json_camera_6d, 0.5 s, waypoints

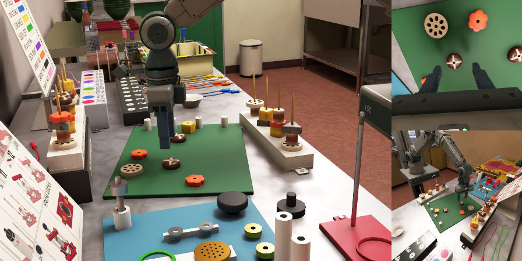R -60 14 963, 6 94 35, 9 -35 93, 59. Base. Camera 422, -5 -94 -35
{"arm": {"position": [-0.060, 0.014, 0.963], "rotation": [-0.994, 0.027, 0.104, 0.088, -0.353, 0.932], "gripper": 0.059}, "base": [0.000, 0.000, 0.000]}

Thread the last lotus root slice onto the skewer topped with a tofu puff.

{"arm": {"position": [-0.137, 0.042, 0.945], "rotation": [-0.987, -0.004, 0.163, 0.155, -0.348, 0.925], "gripper": 0.059}, "base": [0.000, 0.000, 0.000]}
